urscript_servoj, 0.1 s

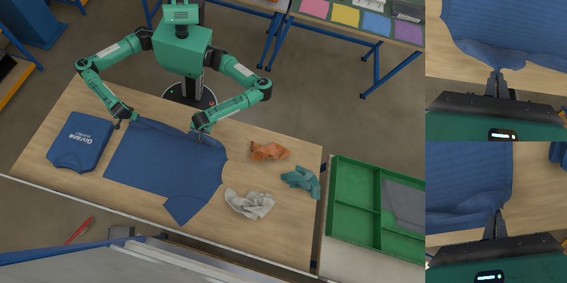R joints 91 34 -85 94 107 -104 63, 553 -149 891, -31 0 -95, 0 -100 0, 3. L joints 122 48 -113 97 120 -97 46, 550 284 989, -20 -1 -98, 1 -100 1, 4. Torso joints 491. Base. Camera 1056 410 2123, -38 -4 -93, -28 96 8
servoj([1.5893, 0.5978, -1.4902, 1.6448, 1.8683, -1.8081, 1.0931]) # right
rq_move(247) # right
servoj([2.1369, 0.8355, -1.9802, 1.7015, 2.0896, -1.6874, 0.7971]) # left
rq_move(246) # left
set_torso([0.491])
set_base([0.000, 0.000, 0.0000])

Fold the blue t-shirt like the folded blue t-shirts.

servoj([1.6321, 0.5701, -1.5520, 1.5671, 1.9108, -1.7982, 1.0388]) # right
rq_move(253) # right
servoj([2.0961, 0.7598, -1.9814, 1.5557, 2.0996, -1.7209, 0.7288]) # left
rq_move(255) # left
set_torso([0.490])
set_base([0.000, 0.000, 0.0004])
